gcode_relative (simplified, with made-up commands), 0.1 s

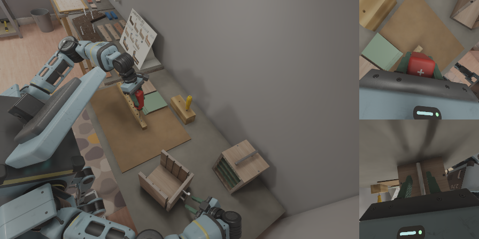R 540 -436 72, -25 73 -64, -94 -33 0, 37. L 544 92 230, 17 -30 -94, -86 -51 1, 42. Base. Camera 311 -527 944, 39 47 -79, 85 -52 11

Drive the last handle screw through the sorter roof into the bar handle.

T2 G91 G1 X1.0 Y0.1 Z-1.9 A0.0 B0.0 C0.0 S32.0
